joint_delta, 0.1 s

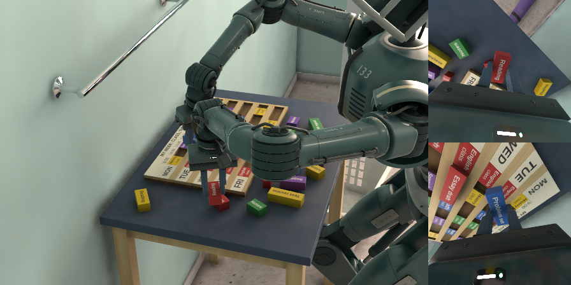R joints 107 12 -121 81 -79 72 -68, 532 -80 78, 13 -15 -98, 76 65 0, 29. L joints 100 36 -106 101 96 -78 -14, 457 143 80, -1 0 -100, 98 22 -1, 29. Torso joints 274. Base. Camera 289 1384 983, 11 -84 -52, -99 -11 -3

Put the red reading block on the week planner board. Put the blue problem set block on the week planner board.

R513550474515515515620488 L491442503391516499448488 B500500500
